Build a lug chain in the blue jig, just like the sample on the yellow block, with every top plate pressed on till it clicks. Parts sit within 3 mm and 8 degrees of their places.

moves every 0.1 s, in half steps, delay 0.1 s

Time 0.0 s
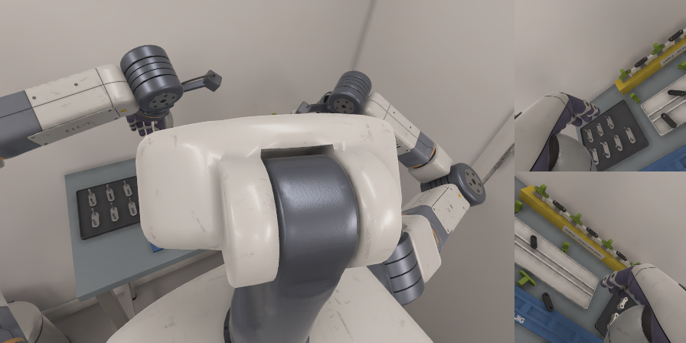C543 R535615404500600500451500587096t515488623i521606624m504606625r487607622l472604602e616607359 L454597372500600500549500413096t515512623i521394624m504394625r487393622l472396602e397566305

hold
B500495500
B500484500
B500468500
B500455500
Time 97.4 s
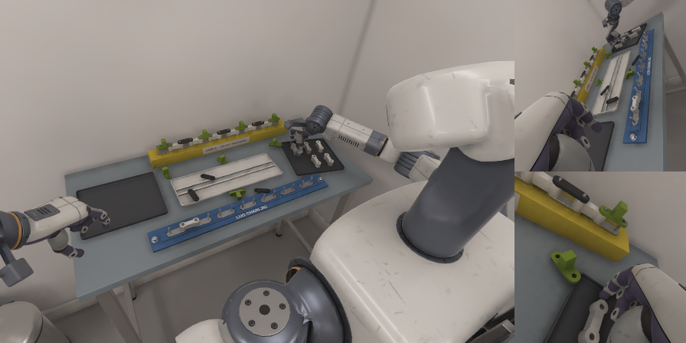C543 R550673478500600500477500597044t515506624i515587625m507543574r490540566l479539559e627629409 L424628332513597522451526417034t515487624i515420625m507457574r490460566l478461560e437593230

Ri500495500
Rt500504500i500495500
Rt500504500i500495500
Rt500499500i500499500
Rt500503500i500496500r500500499
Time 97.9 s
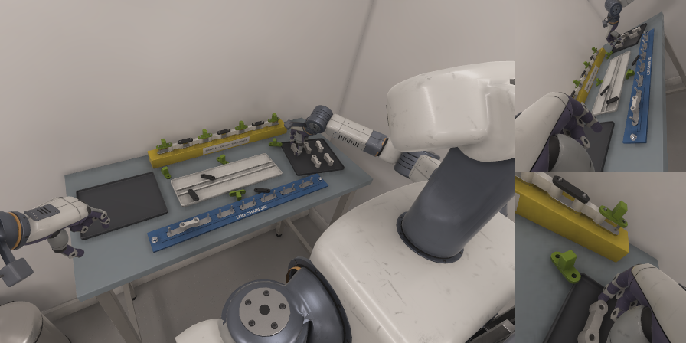C543 R550673478500600500477500597037t515510624i515581626m507543574r490540566l479539559e627629409 L424628332513597522451526417034t515487624i515420625m507457574r490460566l478461560e437593230

Rt500508499i500492499m500500497r500500497l500501498
Rl501500497
Rt501510499i501491499m500500497r500500497l501500497
Rm500500497r500500497l501501497
Rt500510500m500500497l501500497
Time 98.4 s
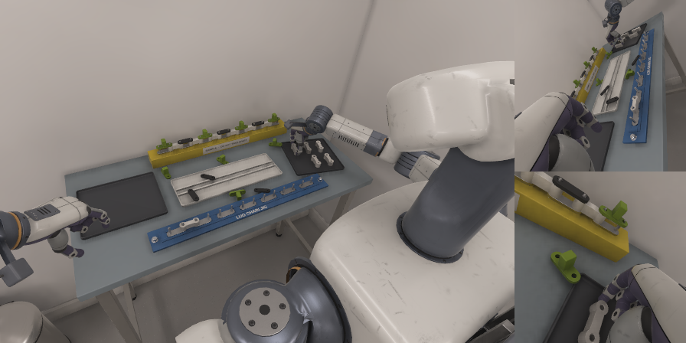C543 R550673478500600500477500597035t515512624i515580625m507544570r490540562l479539556e627629409 L424628332513597522451526417034t515487624i515420625m507457574r490460566l478461560e437593230

Rm500500497r500500497l500500498
R500498500m500500497r500501497l500500498
R497486497
R492474491m500500497r500501497l500501498
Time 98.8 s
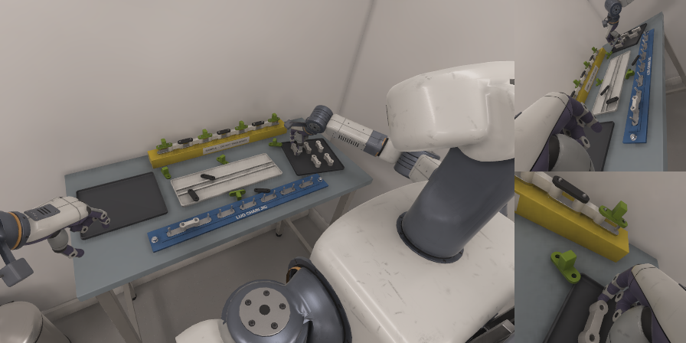C543 R550672478500600500477500597035t515512625i515580625m507544566r490541559l479540553e627629409 L424628332513597522451526417034t515487624i515420625m507457574r490460566l478461560e437593230

R481472476500492500500e503486505
R468476457500484500500
R455482439500474500500m500501498r500501499l500501499
R444486427500464500500
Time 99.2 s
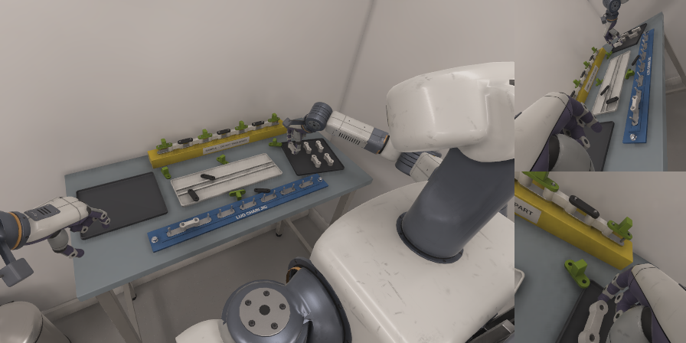C543 R544667470500600500467500594035t515512625i515580625m507544564r490541557l479540552e627627410 L424628332513597522451526417034t515487624i515420625m507457574r490460566l478461560e437593230

R436490418500456500500
R433490412498452499500
R431492411498448499500
R430492413499444502500e482498506
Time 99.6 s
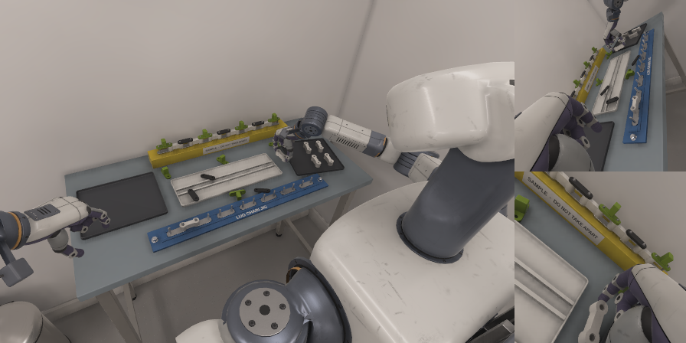C543 R530665452501600500438500578035t515512625i515580625m507545563r490542556l478541551e625628410 L424628332513597522451526417034t515487624i515420625m507457574r490460566l478461560e437593230

R433492412499444502500
R433490412500442500500
R433490412500440500500
R431492411499440502500
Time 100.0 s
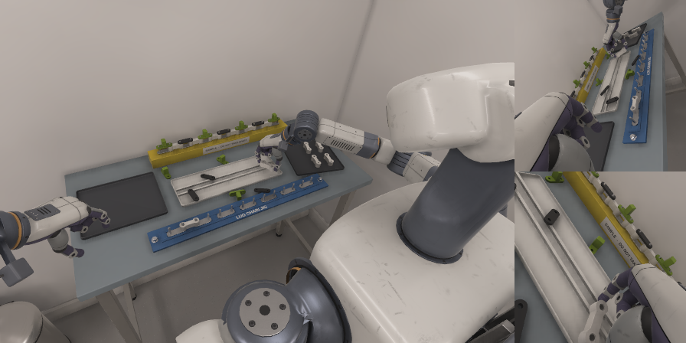C543 R517663434501600500411500546035t515512625i515580625m507545563r490542556l478541551e619628411 L424628332513597522451526417034t515487624i515420625m507457574r490460566l478461560e437593230

R431492411497442500500
R431492411497442500500
R431490411500442500500
R431490411499442502500
